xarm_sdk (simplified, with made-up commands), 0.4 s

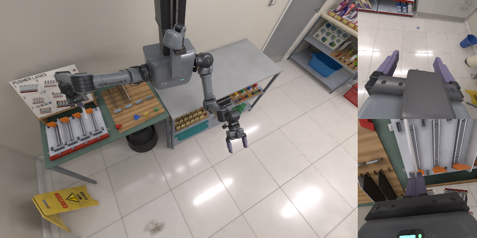R -21 -692 1055, 0 1 -100, 16 -99 -1, 3. L 674 219 1147, 78 0 -62, 0 -100 0, 94. Base. Camera 851 -274 2075, -46 20 -87, 34 94 4
right.set_servo_cartesian([-21.2, -691.6, 1055.3, -179.6, -0.1, 9.4])
right.set_gripper_position(27)
left.set_servo_cartesian([674.4, 219.3, 1146.6, -180.0, -51.5, -0.1])
left.set_gripper_position(850)
base.move(0.0, 0.0, 0.0)

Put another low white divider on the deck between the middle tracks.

right.set_servo_cartesian([12.3, -779.7, 1036.8, -180.0, 0.1, 8.6])
right.set_gripper_position(0)
left.set_servo_cartesian([674.4, 219.4, 1146.6, -180.0, -51.5, -0.1])
